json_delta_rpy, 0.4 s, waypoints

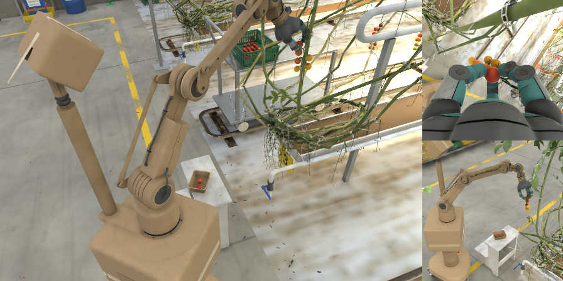R 703 -287 1355, 32 -54 -78, -47 -81 36, 24, tips 0 -22 118, 19 11 118, -19 11 119. Camera -491 -525 1874, 67 37 -65, 44 -90 -6

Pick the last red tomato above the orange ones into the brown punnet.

{"arm": {"position": {"x": 0.2, "y": 54.6, "z": -0.4}, "rotation": {"roll": 0.0, "pitch": 0.2, "yaw": 0.2}, "grip": 0.07, "thumb": {"thumb_x": 0.0, "thumb_y": 5.0, "thumb_z": -2.0}, "index": {"index_x": -6.6, "index_y": -3.8, "index_z": -4.2}, "middle": {"middle_x": 7.0, "middle_y": -5.0, "middle_z": -5.0}}}
